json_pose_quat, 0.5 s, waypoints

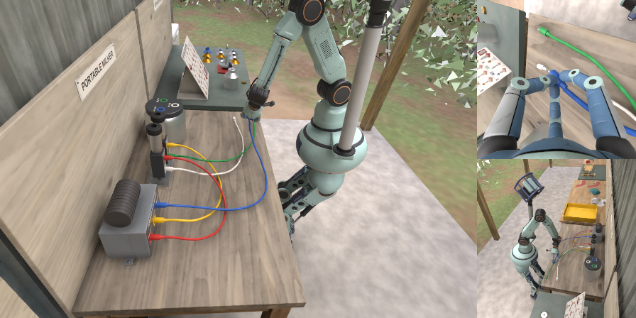R 335 3 933, 16 -62 -77, 5 78 -62, 9, tips 0 -8 143, 14 6 146, -13 4 145. Base. Camera 215 1187 1607, 10 -77 -63, -98 -20 8
{"arm": {"position": [0.335, 0.003, 0.933], "rotation": [0.083, -0.002, 0.941, -0.329], "gripper": 0.009, "thumb": [0.000, -0.008, 0.143], "index": [0.014, 0.006, 0.146], "middle": [-0.013, 0.004, 0.145]}, "base": [0.000, 0.000, 0.000]}

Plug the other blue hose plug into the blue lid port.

{"arm": {"position": [0.439, 0.048, 0.993], "rotation": [0.071, 0.181, 0.964, -0.183], "gripper": 0.000, "thumb": [0.000, -0.002, 0.140], "index": [-0.007, -0.002, 0.134], "middle": [0.005, -0.002, 0.135]}}
